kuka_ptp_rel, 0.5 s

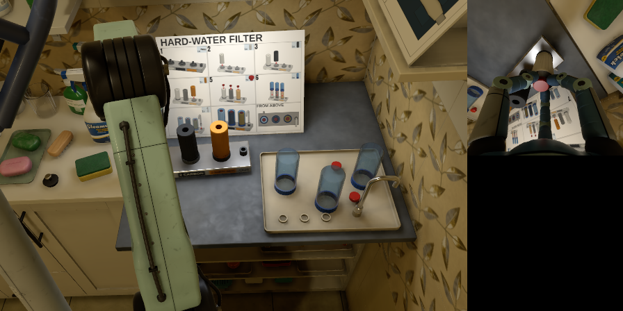R joints -39 27 90 -8 58 3, 412 326 162, 2 -4 -100, 76 65 -1, 21, tips 0 -21 146, 10 6 143, -20 12 146. Torso joints 280. Base. Camera -166 -179 910, 58 27 -77, 37 -93 -4

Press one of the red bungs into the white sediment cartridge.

GRIP(44.5)
SET_thumb({thumb_x 0.0, thumb_y -19.5, thumb_z 3.0})
SET_index({index_x 15.7, index_y 8.6, index_z 3.5})
SET_middle({middle_x -17.7, middle_y 14.1, middle_z 5.2})
